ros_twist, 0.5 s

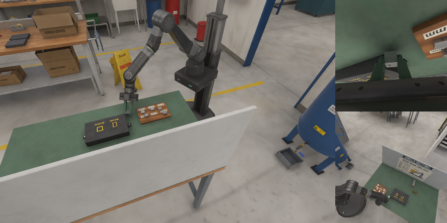R 735 -7 32, 52 38 -77, -58 81 0, 23. Base. Camera 1087 706 816, -49 -49 -72, -70 71 -1

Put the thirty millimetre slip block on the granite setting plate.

twist: {linear: {x: 0.025, y: 0.000, z: 0.080}, angular: {x: -0.37, y: -0.11, z: 0.33}}
gripper: {position: 0.000}
cmd_vel: {linear: {x: 0.000, y: 0.000}, angular: {z: 0.000}}
